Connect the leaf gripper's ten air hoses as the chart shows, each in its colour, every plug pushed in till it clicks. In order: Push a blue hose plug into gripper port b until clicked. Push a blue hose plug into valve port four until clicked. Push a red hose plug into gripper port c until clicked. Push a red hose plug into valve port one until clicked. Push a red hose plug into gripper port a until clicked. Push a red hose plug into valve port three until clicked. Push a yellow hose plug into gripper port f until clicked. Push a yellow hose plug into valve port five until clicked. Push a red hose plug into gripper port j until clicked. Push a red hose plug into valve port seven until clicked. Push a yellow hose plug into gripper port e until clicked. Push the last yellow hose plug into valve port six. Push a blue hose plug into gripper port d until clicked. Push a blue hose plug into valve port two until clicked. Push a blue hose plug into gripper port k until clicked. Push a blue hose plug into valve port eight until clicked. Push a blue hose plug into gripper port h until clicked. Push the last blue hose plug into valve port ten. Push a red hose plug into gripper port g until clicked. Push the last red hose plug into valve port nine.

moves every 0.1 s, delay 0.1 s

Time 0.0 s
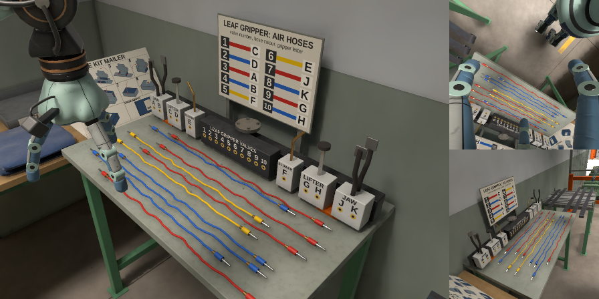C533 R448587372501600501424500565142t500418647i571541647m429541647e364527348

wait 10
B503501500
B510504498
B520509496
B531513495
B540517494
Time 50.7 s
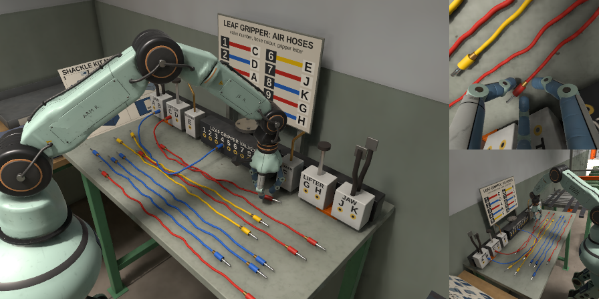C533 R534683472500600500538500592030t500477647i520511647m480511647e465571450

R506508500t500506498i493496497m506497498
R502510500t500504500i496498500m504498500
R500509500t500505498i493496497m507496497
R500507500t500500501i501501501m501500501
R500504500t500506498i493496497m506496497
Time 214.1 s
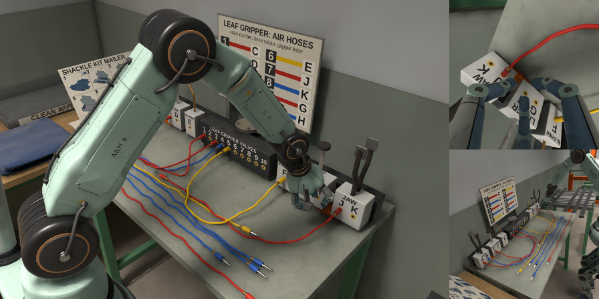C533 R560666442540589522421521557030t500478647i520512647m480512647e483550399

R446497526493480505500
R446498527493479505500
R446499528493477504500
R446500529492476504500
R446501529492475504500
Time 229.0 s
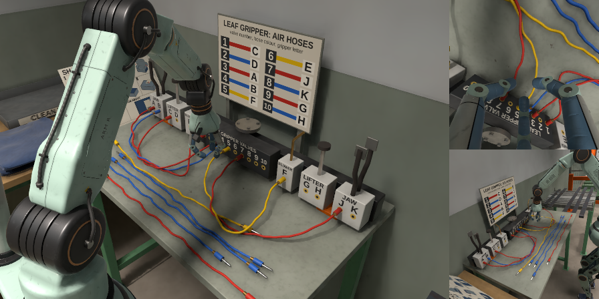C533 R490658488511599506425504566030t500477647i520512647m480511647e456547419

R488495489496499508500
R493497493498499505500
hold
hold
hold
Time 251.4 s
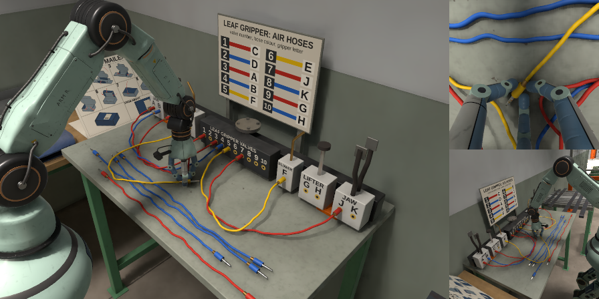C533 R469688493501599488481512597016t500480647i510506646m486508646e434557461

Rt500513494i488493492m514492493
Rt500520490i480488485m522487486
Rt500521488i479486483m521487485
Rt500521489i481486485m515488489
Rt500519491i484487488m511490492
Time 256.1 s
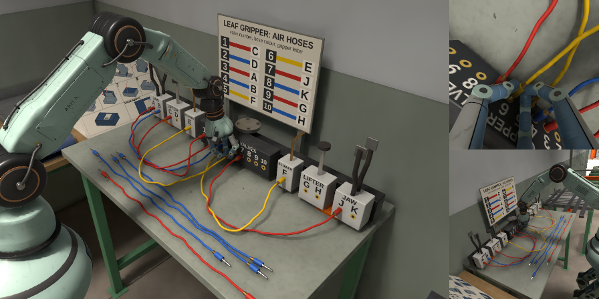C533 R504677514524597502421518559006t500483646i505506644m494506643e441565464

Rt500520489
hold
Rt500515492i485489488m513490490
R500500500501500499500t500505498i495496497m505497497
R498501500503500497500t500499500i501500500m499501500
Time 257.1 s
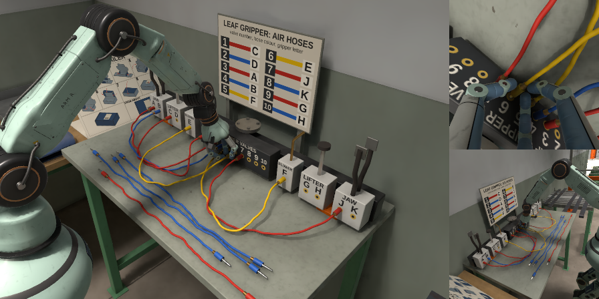C533 R504678513535593512424521561019t500477646i512509645m489509644e438560461

R498502498508499492500t500504500m500498502
Rt500505500i496497500m503498500
Rt500501500i496497500m504498500
R500500500i496497500m504498500
Rt500508497i491495495m508495496
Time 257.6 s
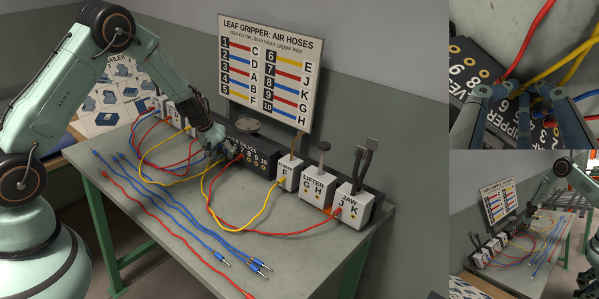C533 R504678513543588520425522562013t500481647i510506647m489507647e436558459

Rt500520490i478487483m522487484
Rt500531482i468481470m532481471
Rt500532479i468479468m532480469
Ri470480469m531480470
hold
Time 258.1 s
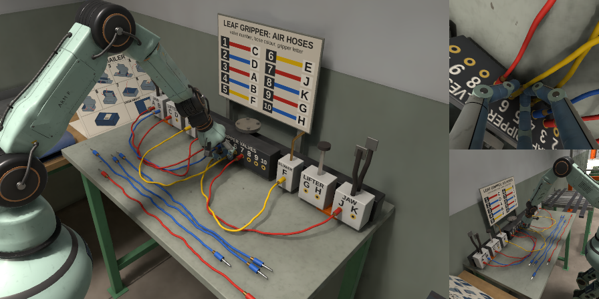C533 R504678513543588520425522562005t500484646i504505644m494506644e436558459

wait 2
R502501503501501500500
R504501505
R506500506501501500500
R507500507501502500500
R508500509502502500500
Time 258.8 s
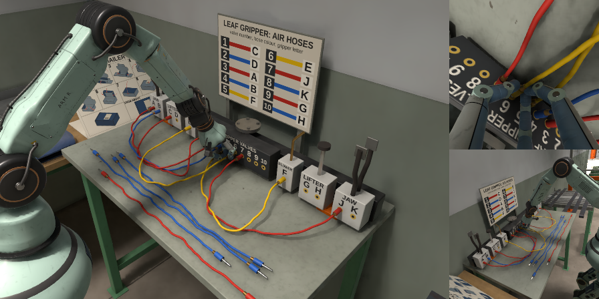C533 R504678513543588520426522564005t500484646i505505644m495506644e437558460

R510500511502501500500
R512500512501501500500
R510501510501501500500
hold
hold
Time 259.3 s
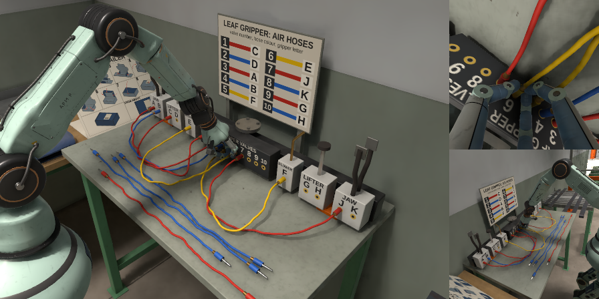C533 R506678515543588519429520567005t500484646i506505645m496507644e438560461

hold
R502500504
R498500500
R498501499
Rt500530481i469480470m528480472
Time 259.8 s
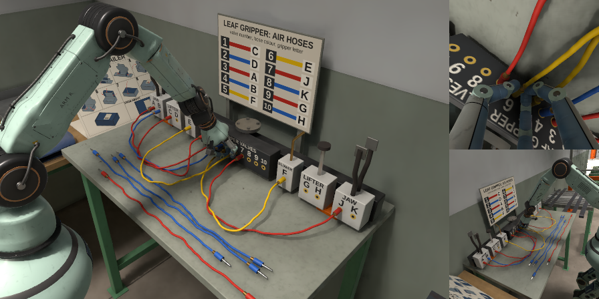C533 R506678515543588520429520567005t500484646i505505644m496506644e437559461

Rt500522487i478485481m520485482
R500501501t500507496i498496496m501496496
R500501500t500495500i513505502m487504502
R499500499t500494500i515507502m485505502
R498500498t500494501i515506503m484506504
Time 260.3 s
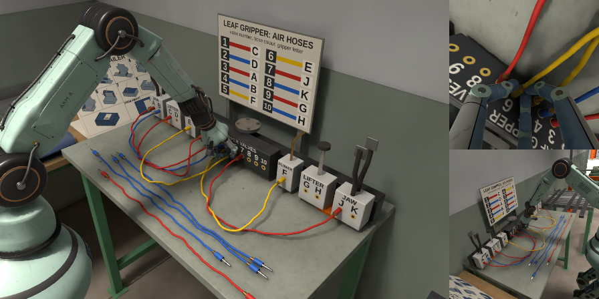C533 R506678515543588520428520567014t500481646i510507645m490508644e437559461

R497499498i511505502m488505503
R497499498t500499500m490504502
R497498498i505503501m492503502
R498498498t500501500
Ri501501500m496503501
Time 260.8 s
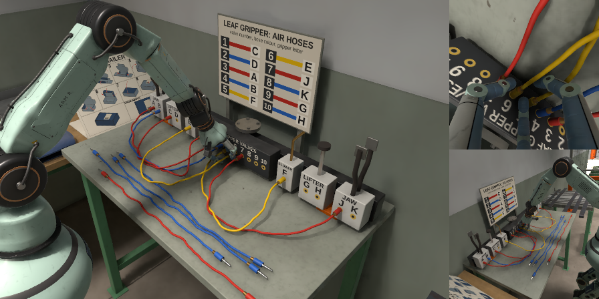C533 R505678514543588521428520567034t500477646i523512647m478512647e437558460

hold
Ri499500500m499502500
R499498500i498500500m500501500
R495488496i498500500m501501500
R488477493500498499500i497500500m502500500
R473472493498493499500i498499500m503499500
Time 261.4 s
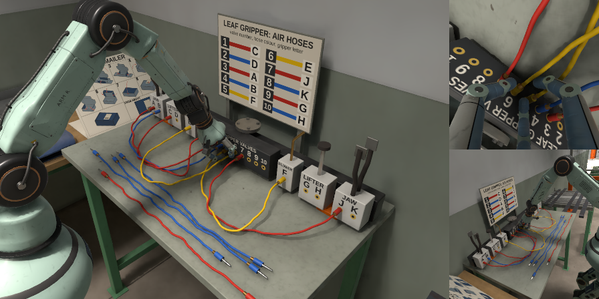C533 R503674513544588521428520566034t500477647i522513647m477513647e435556459

R458476496495488500500m503498500
R449484500492484501500
R446492503490481502500
R445497505489478503500
R445499506489476503500
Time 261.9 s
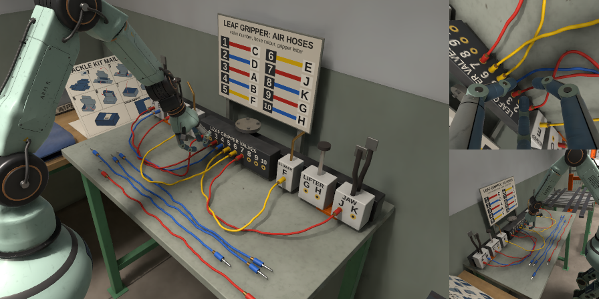C533 R478664512537590521413526541030t500477647i520512647m480511647e422544452

R445500506489475504500
R444501506489473504500
R444502507490472504500
R445504507490472505500
R446506507491472506500
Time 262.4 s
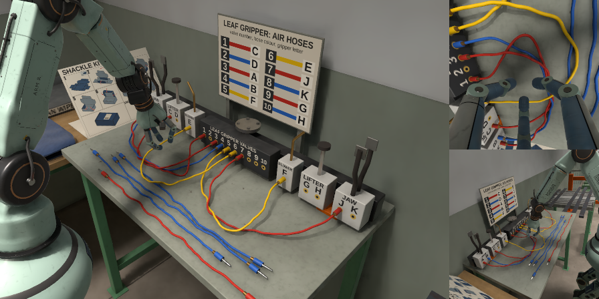C533 R448665515523596517404525490030t500477647i520512647m480511647e412540451

R446508507491472506500
R446512506492473506500
R449517506492475507500
R457525505491479507500
R467531504491484506500
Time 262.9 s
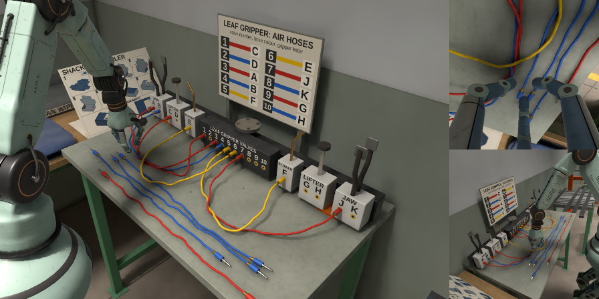C533 R419671518507599508418511443030t500477647i520512647m480511647e405541457

R478528503493489505500
R487521501496493504500
R494511500498497502500
hold
hold
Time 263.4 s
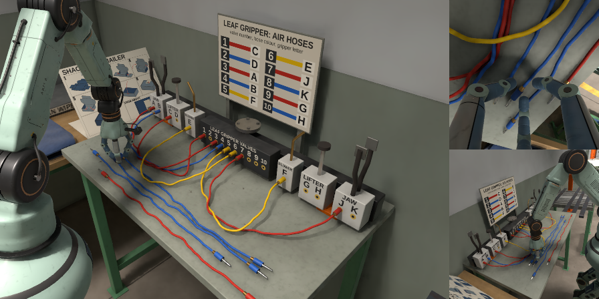C533 R410683518500600499428500431030t500477647i520512647m480511647e404549469

R493502504
R486505508501500500500
R486505508
R490505506t500501500i499499500m502499500
R495508503t500506498i492496497m508496497
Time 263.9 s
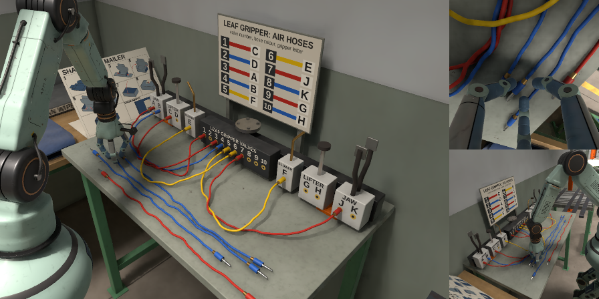C533 R405684521500600500428500431030t500477647i520512647m480511647e402550471

R498511500t500504500i496498500m504498500
R499510499t500506498i493496497m508496497
R500507500501500500500t500502501i499499501m502499501
R500503499504500495500t500499501i498498501m503498501
R498502498507500490500m497501501
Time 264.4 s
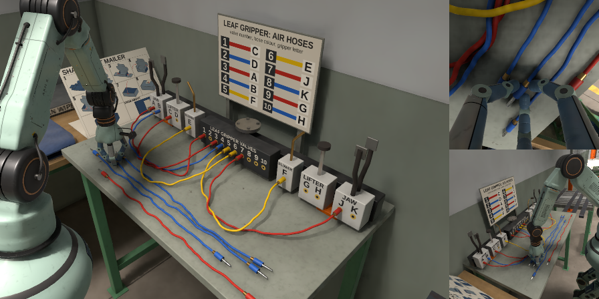C533 R404688522500600501428501431016t500483645i514508645m487508645e402553474

R497502499505500493500i497498501
R499503500i497498501
Rt500503499i499500500m500500501
Rt500511495i491495494m511494495
Rt500518491i482490488m520488488
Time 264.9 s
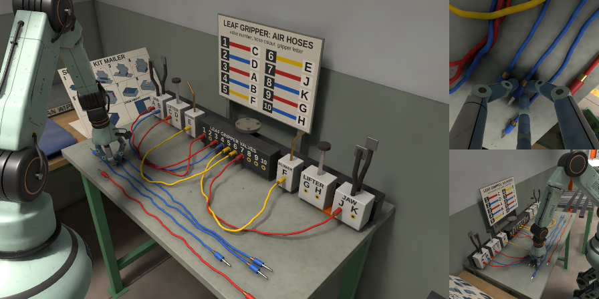C533 R404688521509599507428512432016t500481647i511506646m486508646e399551472

Rt500521488i478487483m523486483
Ri481486485m515487488
Rt500521489m512487490
Ri482486486
hold
R500498500501500500500
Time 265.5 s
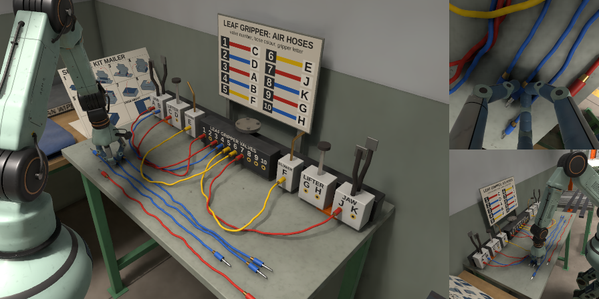C533 R404689521509599507428512432006t500484646i507506643m495506642e399552473

R500486500503500500500i483485486m511486490
R501472503504503500500t500518491i483489488m513489490
R510464513505513500500t500514493i488491492m509491493
R519465524504523500500
R525476531502530501500
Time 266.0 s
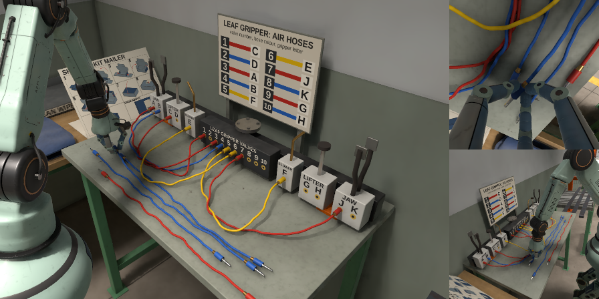C533 R407676525511599512420516443007t500484646i507506644m495506643e399546466

R528488535500532502500
R528496534498532502500
R526498533498532503500t500517491i485489489m512490491
R526499533499533503500t500516492i486490490m511491492
R527500532499532504500t500518491i484489488m513489490
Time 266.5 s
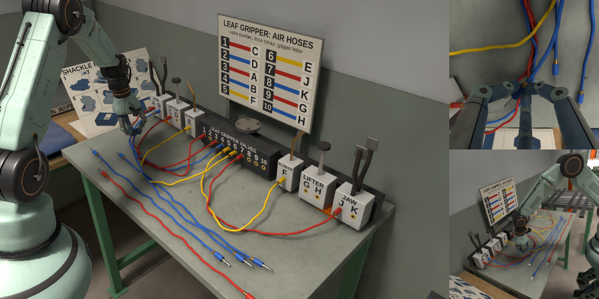C533 R421671543511599504401511499007t500484646i507506644m495506643e404553473

R528501534499532505500t500519490i482487486m515488488
R530503536500531505500t500520489i480487485m516487487
R531508535501528504500
R529511532502524503500i481487485
R524513525502516502500
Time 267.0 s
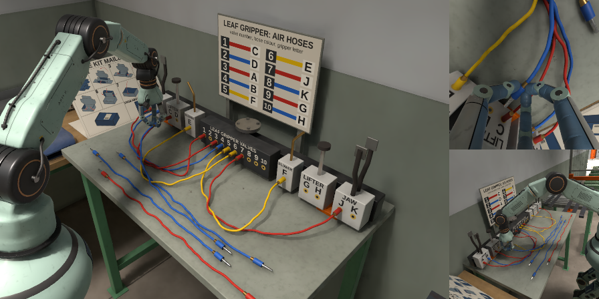C533 R437673561502600499415503553006t500484646i507506644m495507642e413571485

R516513516502508501500
R508508508
Rt500518491i483488488m513489490
Rt500514493i488491491m509491493
R500500500
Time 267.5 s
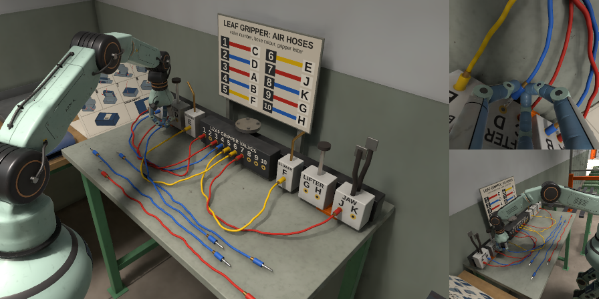C533 R443677567500600500422500562006t500484646i507506644m495507643e417583490

hold
R502500502499500501500t500515493
R503499503498499502500
R503500504
R504500504
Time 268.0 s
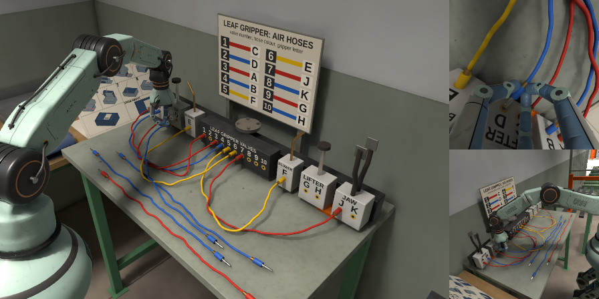C533 R444677568499600499421500561007t500484646i507506644m495507643e418585491

R504500504
R504500504
R504500503501500499500
R504499503503500497500
R503499503506500495500
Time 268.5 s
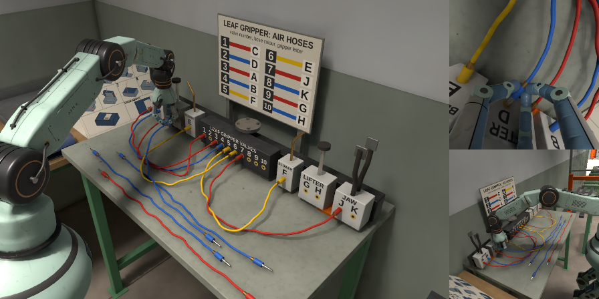C533 R446677570500600500421500561007t500484646i507506644m495507643e419588492

R502499503508500492500
R503500502510500489500t500516492i486490490m511490492
R503500503512500488500t500518490i483488488m513488490
R502499503509500491500t500520489i481487486m515487488
Rt500521488i480486484m516486486
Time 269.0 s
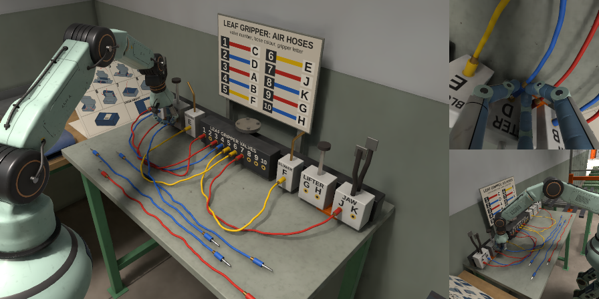C533 R447677572516597516421503562006t500484646i507506644m496507643e416577488

hold
hold
R500500500501500499500t500519490i483488487m514488489
R499500499503500498500t500509495i494495495m503495496
R499500499504500496500t500497499i508502501m490502502
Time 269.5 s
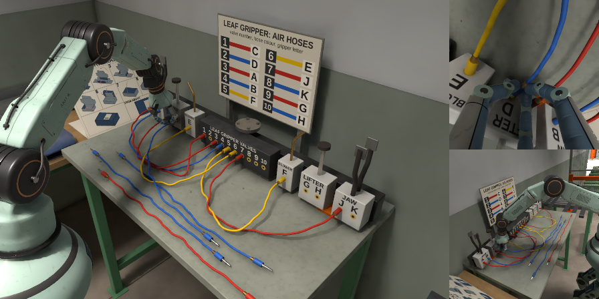C533 R447677572519596519421503562006t500484646i507506644m496507643e415575487

R499500499505500495500t500493501i513505503m485505504
R498502498506500494500t500493501i513505504
R497503498507500493500t500498501i502499503m499499502
R497502498507500492500i497498501m503497501
R498502498506500493500t500501500i495497500m504497500
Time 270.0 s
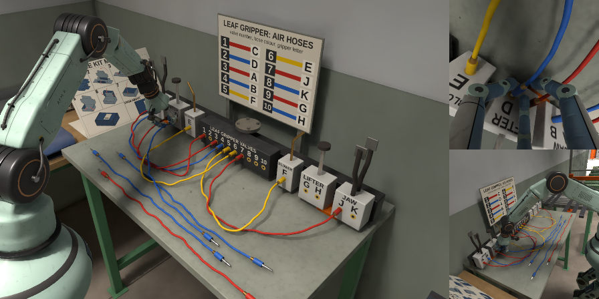C533 R447677572529591529422505562024t500478647i517510647m484510647e412570485

R498501499i494497499m505497500
R499501499501500499500i494497500m505497500
Rm505497500
Ri495497500m501499500
Ri494497499m500500499
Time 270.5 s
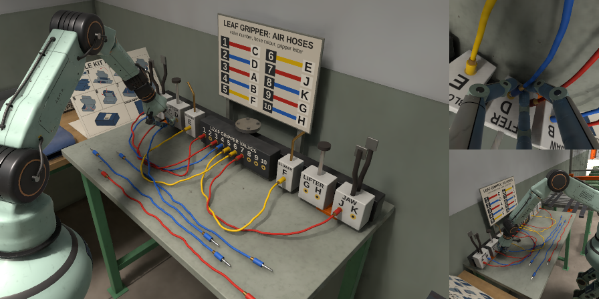C533 R446678571534588533422506563014t500479647i510506647m489506648e411568484

Rt500501500i496498499m503498499
Rt500512495i485491490m517490490
Rt500523488i474484477m530482477
Rt500530481i467480465m535479465
Rm534479466
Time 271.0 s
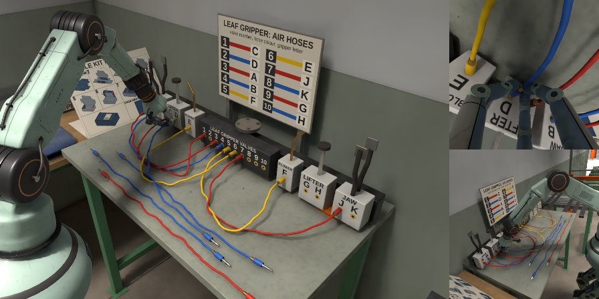C533 R446678571534588533422506563005t500482646i504503645m494505646e411568484

R501499500t500527484i470482470m531480470
R502498502t500521489i476485479m525483479
R504498505t500520490i476486480m525484480
R506498507501501500500t500523488i473484476m528482476
R507498508501502501500t500526485i470482471m530480472
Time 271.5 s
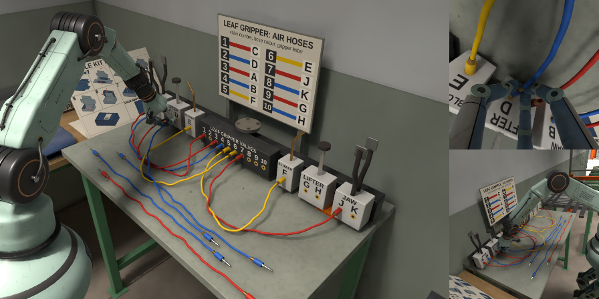C533 R447678572534588532423506563005t500482645i505503645m495505645e411569485

R509498510501502501500t500528483i466481467m532479468
R511498511502502500500
R512499512502501500500
R512499512
R508499508501500500500
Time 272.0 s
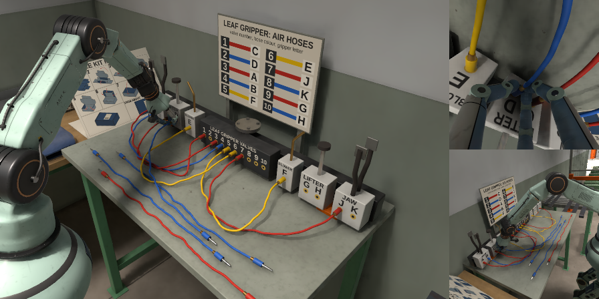C533 R449678574533589532425504566005t500483645i507503646m498506644e412571486

hold
hold
R502498502
R498498498
R498498498i465481466
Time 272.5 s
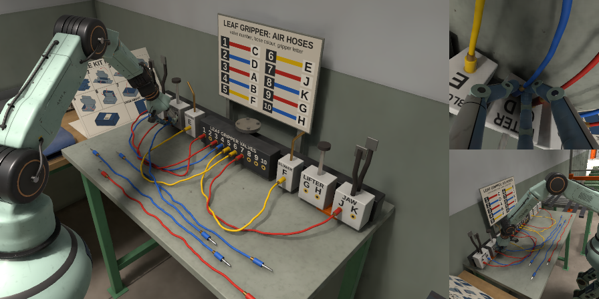C533 R449678574534588532426504567005t500483645i507503646m498506645e412571486

Ri466482467m529479469
Rt500521488i475487478m518485481
R500498500t500507497i495499494m498497497
R500498499t500496501i511508500m483506503
R499498499t500495502i513509501m481504504
R497499498t500494501i514509501m485505503
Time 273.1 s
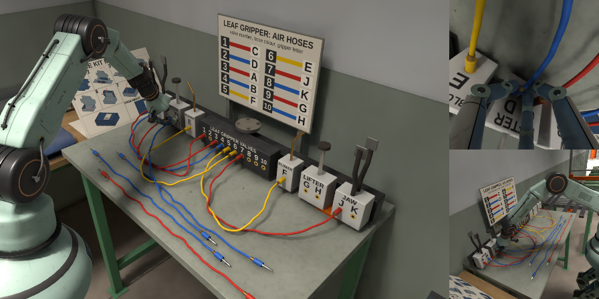C533 R449678574534588533425504567009t500482645i509505645m496508643e412570486

R496500497t500497501i508504502m491502502
R497499497i502501501m494501501
R497499496t500501500i499499500m497500500
R498499497m499500500
Rm501500500
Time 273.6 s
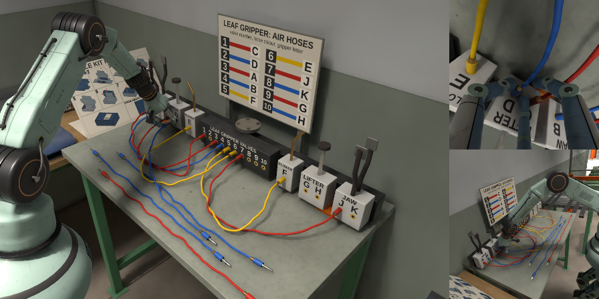C533 R447677572534588533425504566031t500477647i521512647m480512647e411569485

hold
hold
R496487494
R493474486
R497471469500502502500
R505478453498506504500
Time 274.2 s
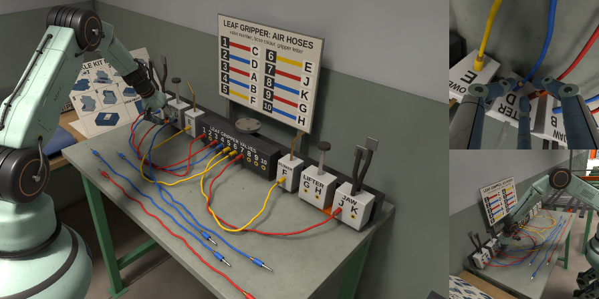C533 R446671569534588533425504566030t500477647i520512646m480512647e410563481

R512485444496509505500
R515493443495510506500
R516497443496511507500
R516497442496513507500
R517498442497515507500
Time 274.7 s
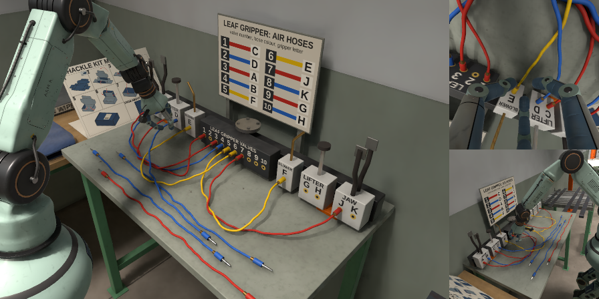C533 R451665541530592524436500577030t500477647i520512646m481512647e412548465

R518499442497516507500
R518500442497517507500
R518501443498518507500
R518501442499520507500
R518501443499520507500
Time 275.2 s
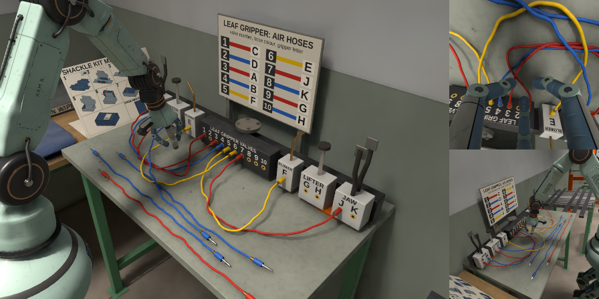C533 R461664509523597513462496592030t500477647i520512646m481512647e416540450

R518501443500521506500
R518502443500522506500
R517503443500523505500
R517504443500523504500
R517505443500523504500
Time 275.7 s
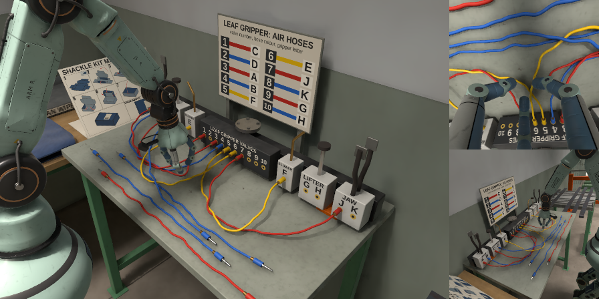C533 R470665478515599507501493600030t500477647i520512646m481512647e419536438

R518507443500524504500
R518511444500524504500
R516515447499522505500
R514523454498519506500
R511529464498515506500
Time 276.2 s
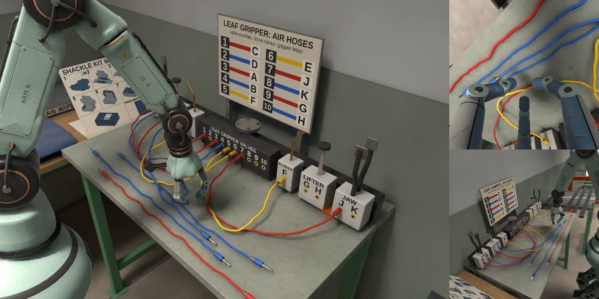C533 R479670447508600503544493590030t500477647i520512646m481512647e426537430

R508527476498510505500
R504521486498506504500
R502512493
hold
hold
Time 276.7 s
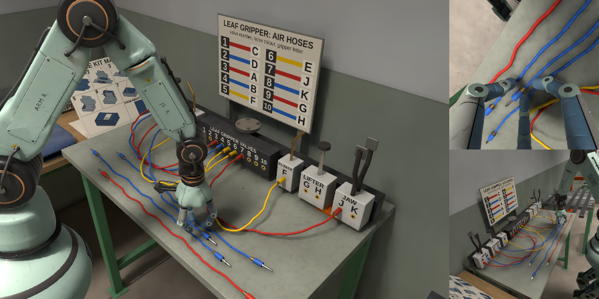C533 R483682435500600500559500581030t500477647i520512646m481512647e440545428

hold
R507503498500499500500
R515505495
R516506495500499500500
R511506496t500501500
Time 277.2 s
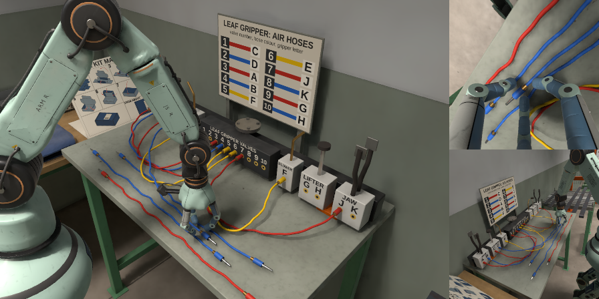C533 R486683434500600500558500581030t500477647i520512646m481512647e442546428

R505508498500499499500t500506498i493496497m507496497
R501510499t500504500i496498500m504498500
R500510500t500501500i499500500m500499500
R501507501499500501500t500504498i495497498m505497498
R502506502496500505500t500505498m506496497
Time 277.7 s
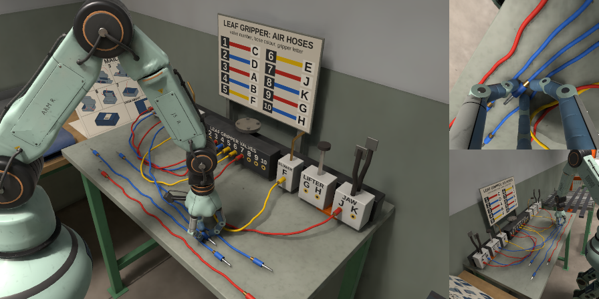C533 R489688433500600500557500582021t500482646i516510646m484510646e446549428

R503505502493500509500i494496498
R502504502494500506500i497498499
R501503501t500504499i497498499m503498499
Rt500506498i497497498m504497498
Rt500507498i496497498m505497498
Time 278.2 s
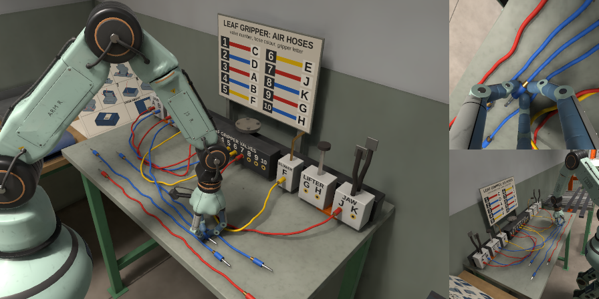C533 R490689433491599492557512582013t500483645i511508644m489507644e449553431

Rt500508497i495496497m506496497
Rt500508497i494495497m506495497
Rt500509496i494494496m507494496
Rt500510496i493494496m507494496
Rt500511495i492494495m507493495
Rt500512495i491493495m508493495
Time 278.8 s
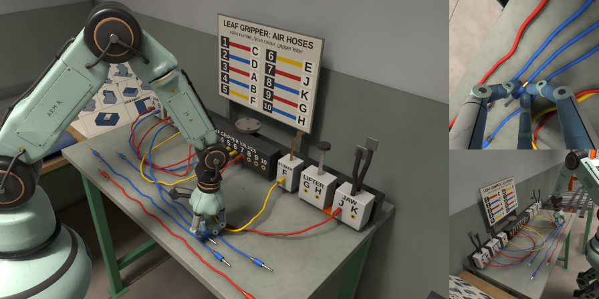C533 R489689433492599492557512582009t500484645i509507643m493507642e449553431

R500499501t500513494i490493494m508492494
R498486503501499498500t500514494i490492494m509492494
R494471506501497495500t500515493i489491492m510491492
R490458513502492494500t500513494i490492494m509491494
R486453523502487495500
